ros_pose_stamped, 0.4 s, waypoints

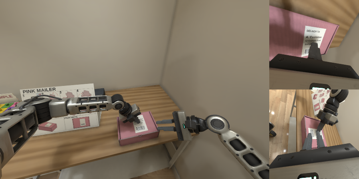R 400 -34 188, 7 88 -47, 64 32 69, 16. L 462 83 98, 22 -45 -86, 39 -77 50, 0. Base. Camera 126 21 574, 80 20 -57, 24 -97 0
right_pose: {position: {x: 0.4002, y: -0.0336, z: 0.1878}, orientation: {x: -0.310, y: -0.798, z: -0.494, w: 0.151}}
right_gripper: {position: 0.0162}
left_pose: {position: {x: 0.4616, y: 0.0828, z: 0.0980}, orientation: {x: 0.940, y: 0.222, z: 0.058, w: 0.254}}
left_gripper: {position: 0.0000}
base: {forward: 0.0000, left: 0.0000, turn_left: 0.000}

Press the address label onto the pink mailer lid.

right_pose: {position: {x: 0.3995, y: -0.0333, z: 0.1881}, orientation: {x: -0.310, y: -0.798, z: -0.494, w: 0.151}}
left_pose: {position: {x: 0.4279, y: 0.0657, z: 0.0935}, orientation: {x: 0.940, y: 0.221, z: 0.057, w: 0.254}}
base: {forward: -0.0001, left: 0.0001, turn_left: 0.000}
